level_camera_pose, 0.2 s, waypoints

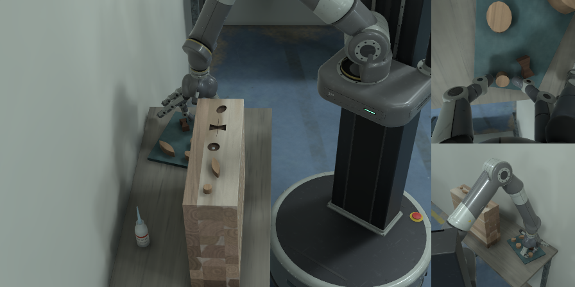R -109 1404 1684, -5 100 1, -98 -5 20, 39, tips 0 -33 176, 30 125 157, 0 29 178, -30 125 157. Base. Camera 1444, -3 67 74, 100 4 0
R473851671495600501402495520039t500500500i500500500m500500500r500500500 B500500500

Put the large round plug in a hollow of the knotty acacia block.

R473851671495600501402495520029t500506500i500499500m500496500
